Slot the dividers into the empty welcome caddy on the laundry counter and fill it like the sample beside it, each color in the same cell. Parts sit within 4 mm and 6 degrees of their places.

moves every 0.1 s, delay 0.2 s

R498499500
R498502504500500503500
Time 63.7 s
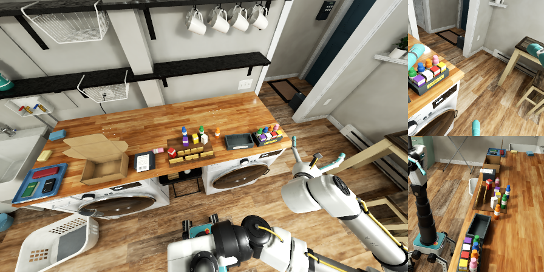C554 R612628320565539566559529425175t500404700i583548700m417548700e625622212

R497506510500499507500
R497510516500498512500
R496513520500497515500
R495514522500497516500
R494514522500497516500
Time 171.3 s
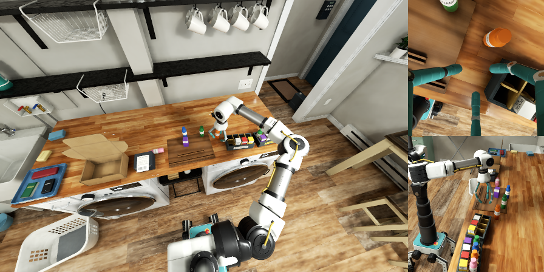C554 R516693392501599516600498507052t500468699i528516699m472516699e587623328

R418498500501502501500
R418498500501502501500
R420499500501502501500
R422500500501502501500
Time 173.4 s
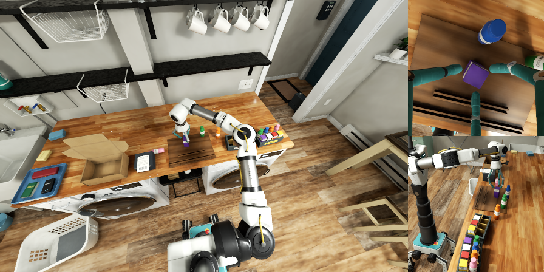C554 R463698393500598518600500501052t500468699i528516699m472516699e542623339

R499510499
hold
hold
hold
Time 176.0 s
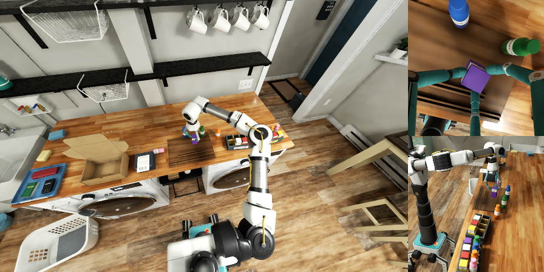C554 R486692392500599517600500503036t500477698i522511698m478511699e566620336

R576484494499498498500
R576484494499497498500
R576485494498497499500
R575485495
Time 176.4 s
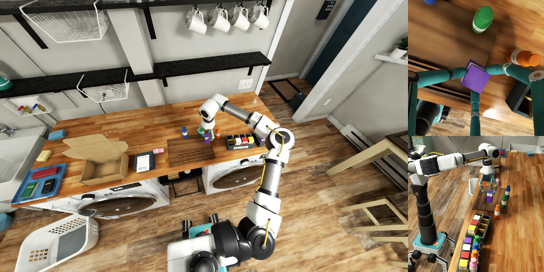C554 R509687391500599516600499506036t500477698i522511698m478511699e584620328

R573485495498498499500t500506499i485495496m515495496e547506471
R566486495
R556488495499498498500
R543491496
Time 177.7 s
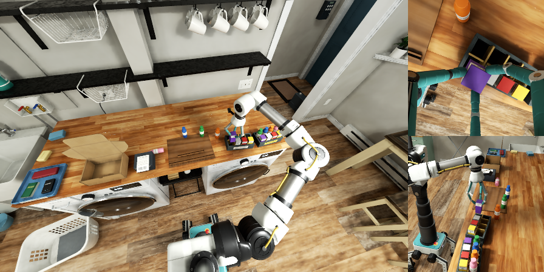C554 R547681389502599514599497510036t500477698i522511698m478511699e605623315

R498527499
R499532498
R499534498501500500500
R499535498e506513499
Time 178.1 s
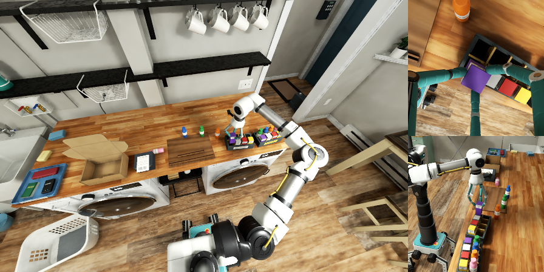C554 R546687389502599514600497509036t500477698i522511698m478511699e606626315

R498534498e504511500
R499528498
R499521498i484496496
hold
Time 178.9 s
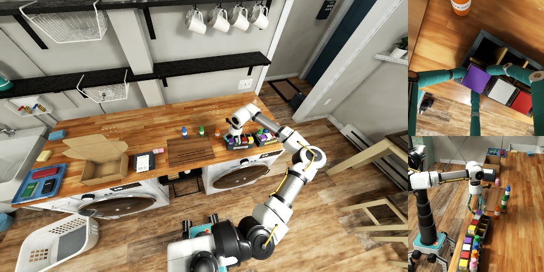C554 R546702389502599515600497509036t500477698i522512699m478511699e607630315

R499498498
Ri485494496
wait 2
R499498498m516496495
hold
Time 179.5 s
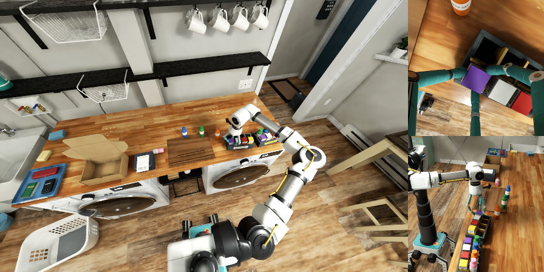C554 R546702389502599515600497509036t500477698i522512699m478511699e607630315

hold
Rt500503499i492497498m508497498
Rt500499500i499500500m500499500
Ri501501500m499500500
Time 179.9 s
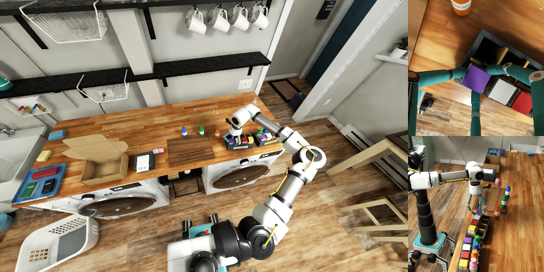C554 R546702389502599515600497509036t500478698i522512699m478512699e608630315

Rt500498500i501501500m499501500
Rt500498500i501501500m499501500
Rt500497500i502501500m498502500
Rt500495501i503503500m497503500
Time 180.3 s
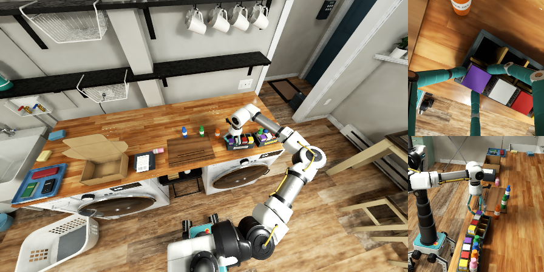C554 R546702389502599515600497509041t500475698i524513699m476513699e608630315

Rt500495501m497503500
Rt500495501
Ri501501500
R499495499
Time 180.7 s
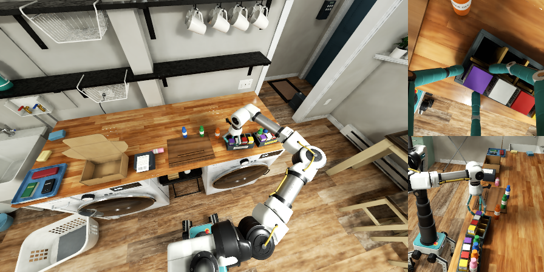C554 R546702389502599515600497509050t500469699i527516699m472516699e608630315

R499489499
R497481499501498499500
R494475500502495498500
R484474504503490497500
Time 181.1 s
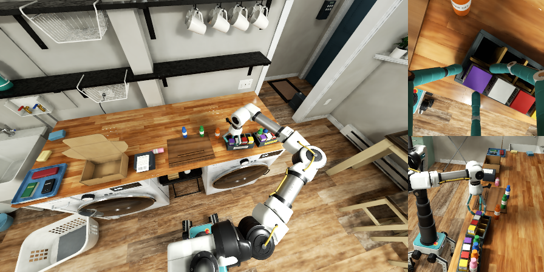C554 R546699389502599515599497510051t500468699i528516699m472516699e607630315

R471477511504484495500
R458482517505480494500
R450487520506477492500
R446489522507476492500
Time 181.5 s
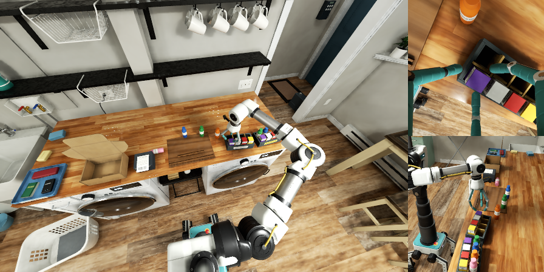C554 R538693393504598519596491525051t500468699i528516699m472516699e602626318

R445490522507475491500e459487523
R445490522507475491500e457487522
R445491522506475490500
R444491522506476490500
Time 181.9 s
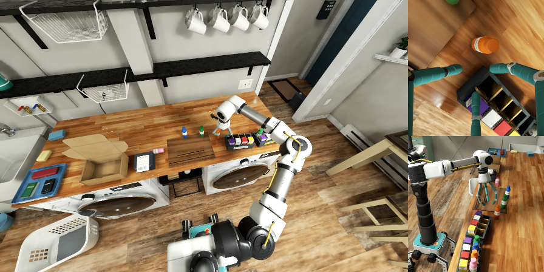C554 R524690400507596526587482546051t500468699i528516699m472516699e589622326

R444491522506476489500
R445491522506476489500
R447492521506477489500
R453492519505480490500
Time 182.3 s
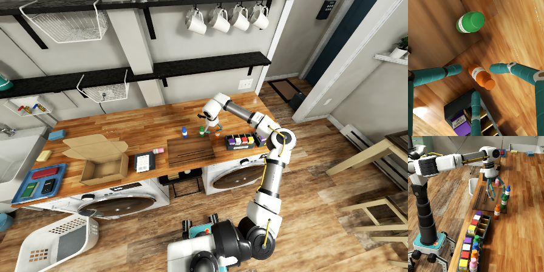C554 R508688407509594534570470564051t500468699i528516699m472516699e574619332

R459493516505483491500
R468494512504487493500
R477496508503490495500
R486497504
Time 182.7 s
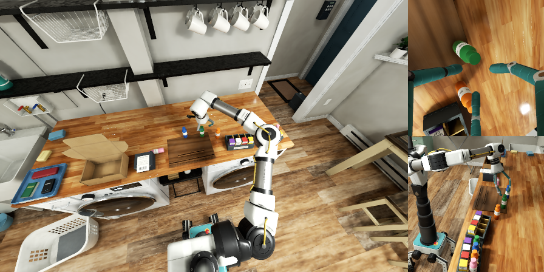C554 R496686414512591540553460575051t500468699i528516699m472516699e562618335

hold
R496498500
hold
hold
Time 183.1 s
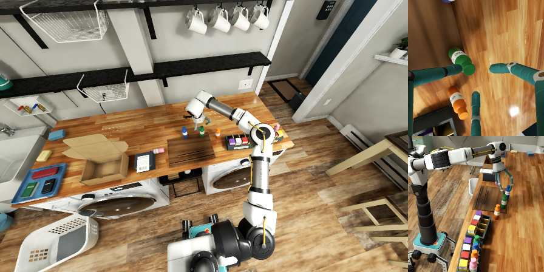C554 R493685415512590542548458577051t500468699i528516699m472516699e559618336

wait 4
R500499499
hold
hold
R500504498500499499500t500504500i496498500m504498500
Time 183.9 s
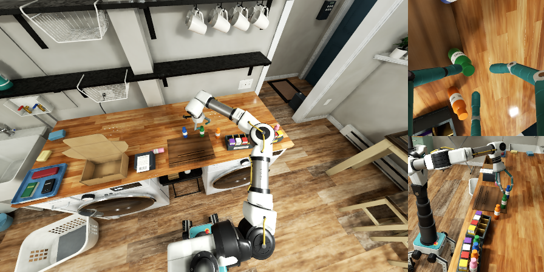C554 R492685415512590542548458577051t500468699i528516699m472516699e559618336

R500509498
R499514498t500504500
R499517499500500500500i498499500m503498500
R499519499t500507499i491495498m509495498
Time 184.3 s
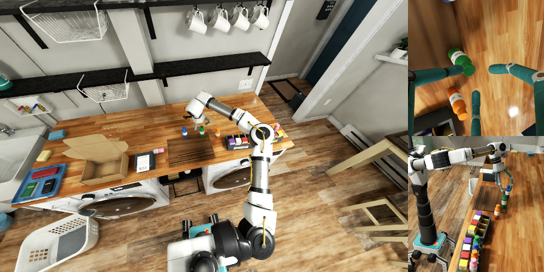C554 R493687415512590542547458577043t500472699i524514699m476514699e559619336

R499519498t500501500i499499500m501499500
R499517498t500507498i492495498m508495498
R499513498t500497501i504502502m496503502
R499508498i503502501m496502501
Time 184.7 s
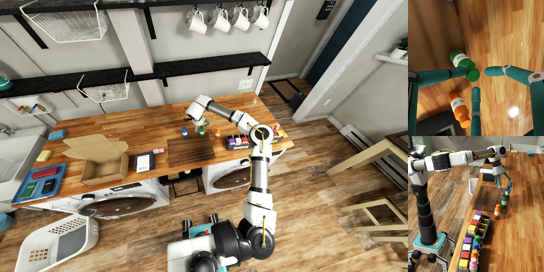C554 R493693415512590542547458577034t500476699i520511698m481511698e559621337

hold
hold
hold
hold
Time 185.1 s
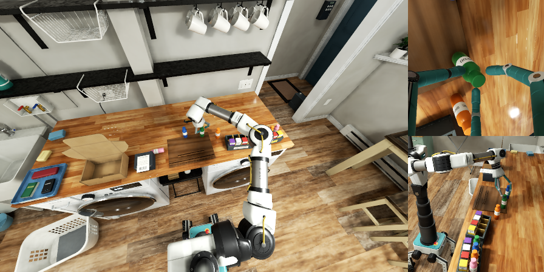C554 R493696415512590542548458577040t500474700i522513699m477513699e559622338

Rt500506500i496497500m505498500
Rt500511500i491495500m510495500
Rt500504499i495497499m505497499
Rt500510497i487493496m513492496
Rt500515494i480489492m519489492
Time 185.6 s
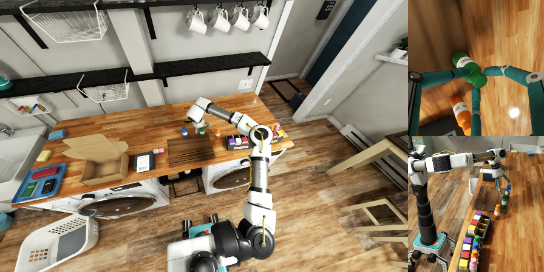C554 R493696415512590542548458577025t500482699i517509699m484510699e559622338

Rt500516495i479489492m520489492
R500495499m520490492
R499490499t500511497
R499479499
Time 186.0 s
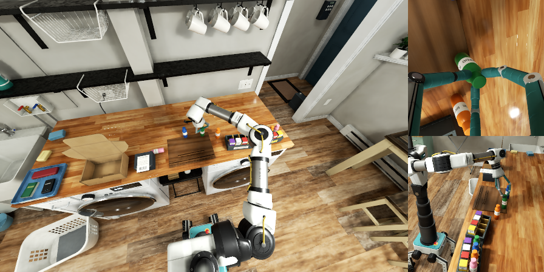C554 R493696415512590542548458577019t500486697i515508698m485507698e559622338

R499465499500498500500e499486495
R501451498499497500500
R505440497498496500500
R516437494498495500500
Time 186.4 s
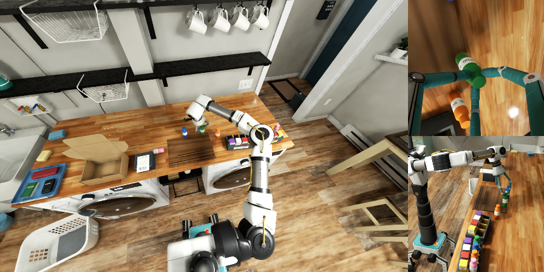C554 R493688415511590542547458578019t500486698i514507698m485507698e559619336

R531443490497494500500
R547453486497494500500
R559465482497494500500
R565475480497494500500m521492492
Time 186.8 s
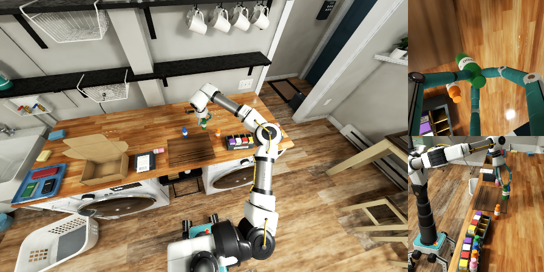C554 R503669413508591540541461582019t500486698i514507698m485507698e566613332

R568482479497494501500
R569488479497494500500e561507473
R570492479498494500500e560510471
R567499480498494500500i480491492e556513470
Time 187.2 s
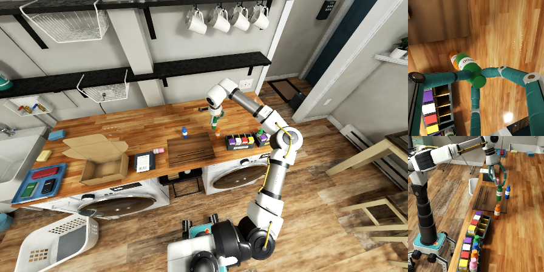C554 R523664407505593537536463586019t500486698i515507698m485507698e584613325

R563506481498494500500
R553514484497495500500
R540520487497495500500
R526521491
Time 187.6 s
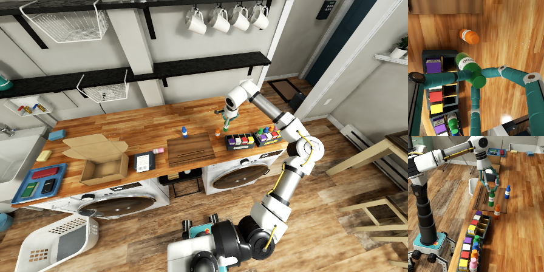C554 R539665402503593536532465588019t500486698i515508698m485508698e600617316

R513519494
R505513497499499500500i479492492
hold
hold
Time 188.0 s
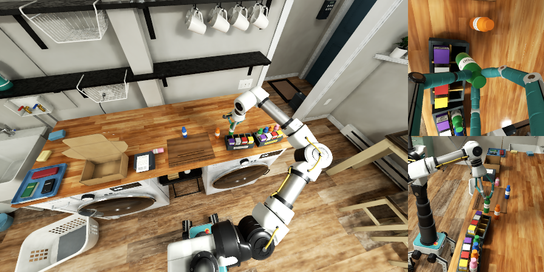C554 R546672400501594534529467590019t500486697i514508698m485508698e605621313

R499500498
hold
hold
R499503498501500500500
R498509497502499499500
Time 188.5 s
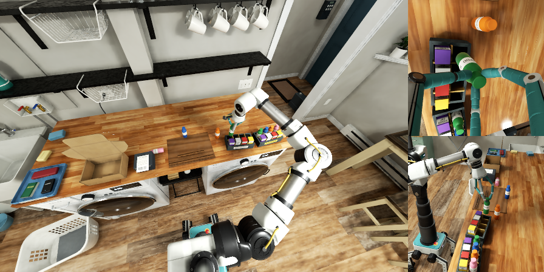C554 R546673400501594534529467590019t500486697i514508698m485508698e605622313

R498516496
R497522496503499498500
R497526497m522492492
R498528498
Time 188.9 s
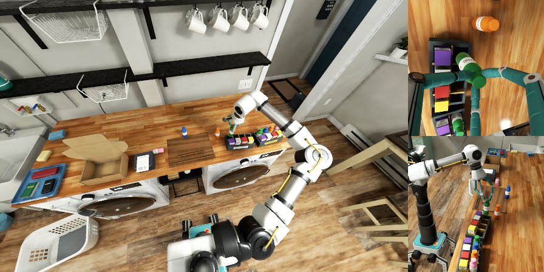C554 R546677400502593536528465590019t500486697i514508698m485508698e607624313

R498530498e506511499
R499530498e506511499
R499530498e505510499
R499528498
